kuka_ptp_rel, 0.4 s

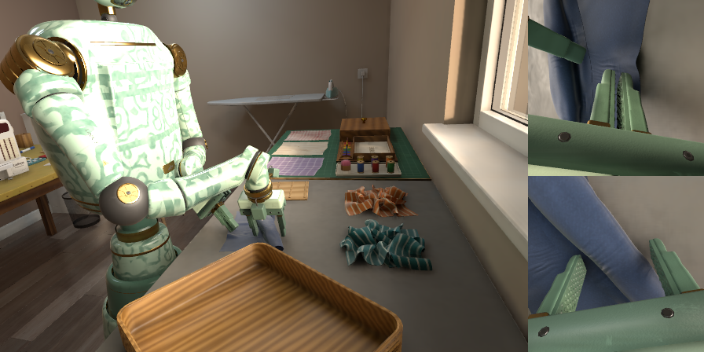R joints 39 15 -59 88 72 -97 -6, 428 -17 20, 5 26 -97, 100 0 5, 66. L joints 5 19 -66 113 -8 -77 0, 317 -2 20, 68 -25 -69, -71 0 -70, 5. Torso joints 369. Base. Camera 670 -792 454, -28 90 -33, 96 27 -8

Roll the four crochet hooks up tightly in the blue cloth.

R: PTP_REL {A1 0.06, A2 -1.20, A3 -0.57, A4 -0.43, A5 0.67, A6 -1.14, A7 1.68}
L: PTP_REL {A1 0.03, A2 -0.01, A3 -0.02, A4 -0.17, A5 -0.08, A6 0.15, A7 0.05}
L: GRIP(7.4)
